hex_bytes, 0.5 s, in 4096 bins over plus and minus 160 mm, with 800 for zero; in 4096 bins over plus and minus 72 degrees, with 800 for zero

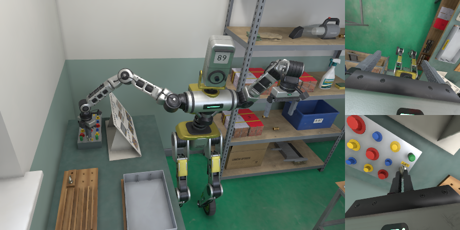R -444 1014 1247, 0 100 0, 81 0 -59, 8. L 507 592 949, 0 100 0, -98 0 -21, 110. Base. Camera 1109, 4 56 83, 100 -7 0

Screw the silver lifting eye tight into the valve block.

7FE7FB8027FF7FB87BFFF800800800800800800000800800800
